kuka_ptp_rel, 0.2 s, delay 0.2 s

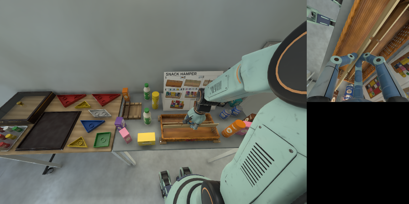R joints 13 8 133 3 31 -9, 302 -74 906, -3 0 -100, 99 -11 -3, 0, tips 0 -9 146, 6 5 145, -5 5 145. Torso joints 248. Base. Camera 49 200 1490, 62 -9 -78, -14 -99 0

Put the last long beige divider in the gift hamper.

PTP_REL {A1 0.88, A2 0.75, A3 -0.03, A4 2.81, A5 -0.37, A6 -3.26}
GRIP(9.8)
